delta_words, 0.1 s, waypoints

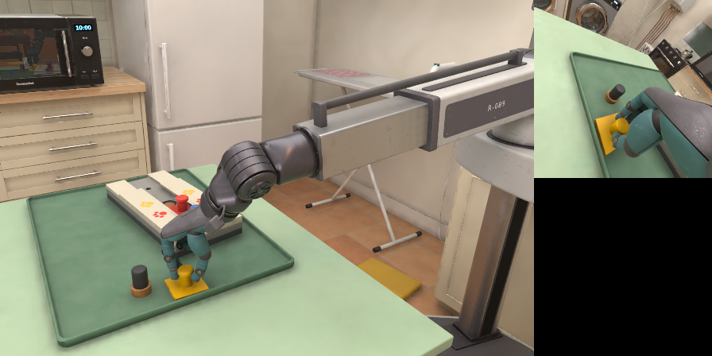R -131 432 610, 0 100 0, -93 0 36, 19, tips 15 30 122, 24 65 123, 6 63 123, -9 31 78, -19 32 70. Camera 470, 1 38 92, 100 -2 0

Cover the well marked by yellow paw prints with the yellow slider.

R right 0 ccw 1 close 16t500499500i500498500m500499500r500500500l500500500
